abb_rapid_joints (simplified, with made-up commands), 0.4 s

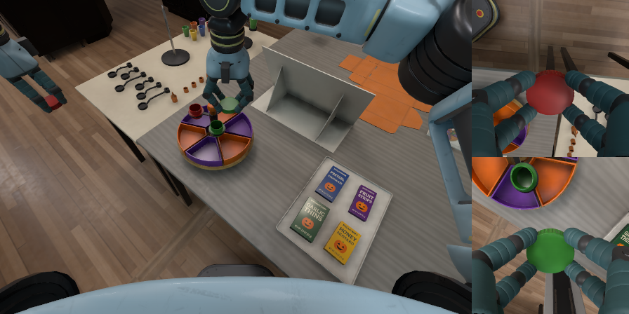R joints 108 9 -97 75 108 -91 160, 490 18 333, 0 0 -100, -9 -100 0, 23, tips 19 -19 130, 19 20 130, -19 21 130, -19 -21 131. L joints 85 65 -66 78 83 -109 -114, 500 449 333, -1 1 -100, 58 82 0, 26, tips 19 21 130, 19 -21 130, -19 -21 130, -19 20 130. Torso joints 742. Base. Head 0 57. Camera 126 4 658, 54 0 -84, 0 -100 0
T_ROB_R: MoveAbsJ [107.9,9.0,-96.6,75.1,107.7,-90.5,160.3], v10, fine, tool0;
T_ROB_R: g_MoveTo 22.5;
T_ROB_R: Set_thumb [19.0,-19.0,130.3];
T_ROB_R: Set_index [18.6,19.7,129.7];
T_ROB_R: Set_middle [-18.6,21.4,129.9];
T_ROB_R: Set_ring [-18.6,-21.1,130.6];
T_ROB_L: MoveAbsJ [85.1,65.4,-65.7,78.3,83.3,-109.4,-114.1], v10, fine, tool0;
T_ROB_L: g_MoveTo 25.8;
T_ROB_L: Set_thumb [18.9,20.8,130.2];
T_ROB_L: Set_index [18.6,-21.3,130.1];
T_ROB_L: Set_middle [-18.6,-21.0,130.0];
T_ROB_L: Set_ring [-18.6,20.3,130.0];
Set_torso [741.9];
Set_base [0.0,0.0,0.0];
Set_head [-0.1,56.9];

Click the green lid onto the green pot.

T_ROB_R: MoveAbsJ [108.0,9.2,-96.5,75.5,107.7,-90.5,160.5], v150, fine, tool0;
T_ROB_R: g_MoveTo 7.4;
T_ROB_R: Set_thumb [16.6,6.5,119.0];
T_ROB_R: Set_index [25.6,-19.3,105.7];
T_ROB_R: Set_middle [-12.6,-21.6,99.9];
T_ROB_R: Set_ring [-12.6,22.9,99.6];
T_ROB_L: MoveAbsJ [85.1,65.6,-65.6,78.7,83.4,-109.4,-113.9], v150, fine, tool0;
T_ROB_L: g_MoveTo 10.4;
T_ROB_L: Set_thumb [17.9,1.4,122.5];
T_ROB_L: Set_index [25.6,9.7,115.1];
T_ROB_L: Set_middle [-11.6,10.2,114.8];
T_ROB_L: Set_ring [-11.6,-9.7,115.0];
Set_base [49.7,28.4,-0.6];
Set_head [-0.2,56.9];
